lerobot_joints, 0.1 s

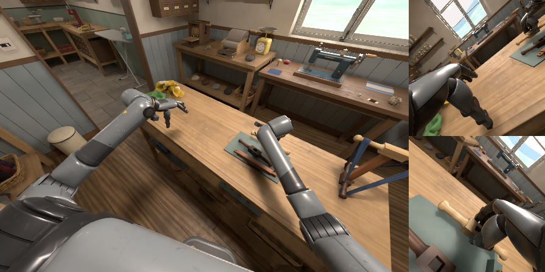R joints 33 14 -25 77 -3 -78 53, 686 -174 66, -1 0 -100, 92 -38 0, 26, tips 17 25 123, 25 68 125, 6 68 124, -14 66 121. L joints 6 55 -3 117 58 -57 1, 586 310 189, 22 -10 -97, -87 42 -25, 96, tips 17 13 122, 29 -106 123, 6 -107 125, -18 -107 121. Torso joints 717. Camera 126 23 630, 64 20 -74, 29 -96 0
{"right_j1.pos": 33.0, "right_j2.pos": 13.7, "right_j3.pos": -25.0, "right_j4.pos": 77.0, "right_j5.pos": -2.6, "right_j6.pos": -77.6, "right_j7.pos": 53.4, "right_grip.pos": 27, "right_thumb_x.pos": 16.9, "right_thumb_y.pos": 25.5, "right_thumb_z.pos": 123.2, "right_index_x.pos": 25.5, "right_index_y.pos": 68.5, "right_index_z.pos": 124.5, "right_middle_x.pos": 5.6, "right_middle_y.pos": 67.7, "right_middle_z.pos": 124.1, "right_ring_x.pos": -14.3, "right_ring_y.pos": 66.0, "right_ring_z.pos": 121.1, "left_j1.pos": 6.1, "left_j2.pos": 54.7, "left_j3.pos": -2.6, "left_j4.pos": 117.1, "left_j5.pos": 58.5, "left_j6.pos": -57.4, "left_j7.pos": 1.1, "left_grip.pos": 100, "left_thumb_x.pos": 16.9, "left_thumb_y.pos": 12.7, "left_thumb_z.pos": 121.9, "left_index_x.pos": 29.1, "left_index_y.pos": -106.0, "left_index_z.pos": 123.5, "left_middle_x.pos": 5.6, "left_middle_y.pos": -106.9, "left_middle_z.pos": 124.6, "left_ring_x.pos": -18.0, "left_ring_y.pos": -107.0, "left_ring_z.pos": 121.0, "t1.pos": 717.0}

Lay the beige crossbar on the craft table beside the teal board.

{"right_j1.pos": 32.1, "right_j2.pos": 14.6, "right_j3.pos": -25.0, "right_j4.pos": 81.6, "right_j5.pos": -0.1, "right_j6.pos": -78.5, "right_j7.pos": 48.3, "right_grip.pos": 11, "right_thumb_x.pos": 20.9, "right_thumb_y.pos": 57.5, "right_thumb_z.pos": 111.2, "right_index_x.pos": 23.5, "right_index_y.pos": 48.5, "right_index_z.pos": 118.5, "right_middle_x.pos": 5.6, "right_middle_y.pos": 60.6, "right_middle_z.pos": 121.7, "right_ring_x.pos": -14.3, "right_ring_y.pos": 60.0, "right_ring_z.pos": 119.1, "left_j1.pos": 6.0, "left_j2.pos": 54.7, "left_j3.pos": -2.6, "left_j4.pos": 117.2, "left_j5.pos": 58.4, "left_j6.pos": -57.4, "left_j7.pos": 1.1, "left_grip.pos": 100, "left_thumb_x.pos": 16.8, "left_thumb_y.pos": 12.6, "left_thumb_z.pos": 122.0, "left_index_x.pos": 29.1, "left_index_y.pos": -106.0, "left_index_z.pos": 123.5, "left_middle_x.pos": 5.6, "left_middle_y.pos": -106.9, "left_middle_z.pos": 124.6, "left_ring_x.pos": -18.0, "left_ring_y.pos": -107.0, "left_ring_z.pos": 121.0, "t1.pos": 717.0}
